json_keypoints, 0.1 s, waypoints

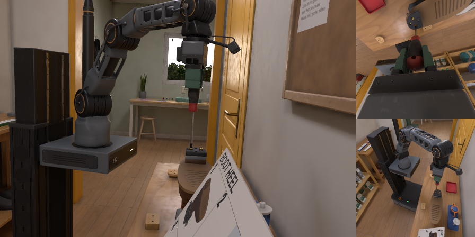R 507 -279 375, 1 0 -100, 3 -100 0, 31. Base. Camera 637 -1035 390, -21 97 -14, 97 22 5
{"arm": {"points": [506.0, -278.7, 494.6, 506.2, -253.0, 374.7, 507.5, -304.0, 374.6]}, "base": [0.0, 0.0, 0.000]}

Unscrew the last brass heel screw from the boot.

{"arm": {"points": [507.5, -278.9, 492.6, 494.8, -263.9, 372.4, 520.8, -296.0, 372.7]}, "base": [0.1, 0.0, 0.000]}
